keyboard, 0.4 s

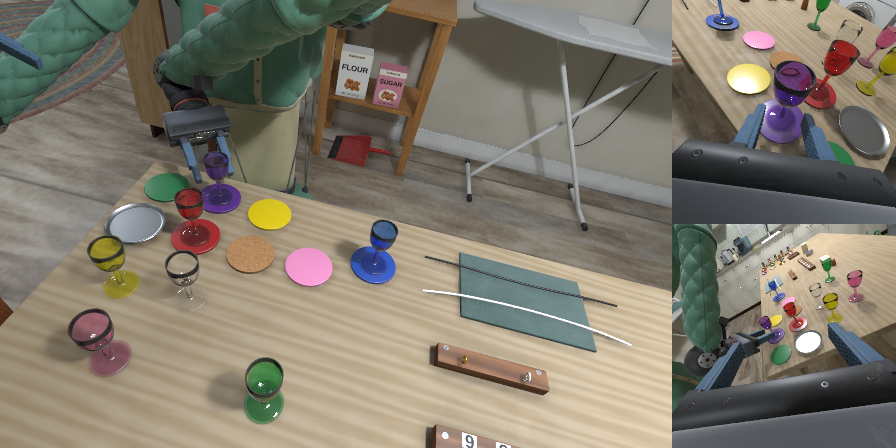R -427 313 508, 93 29 -24, -31 23 -92, 110. L -161 472 559, 43 50 -75, -87 1 -49, 48. Camera 519, 10 71 69, 99 -14 0

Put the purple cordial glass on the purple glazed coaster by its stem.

R> w1 L> a23 r63 w40
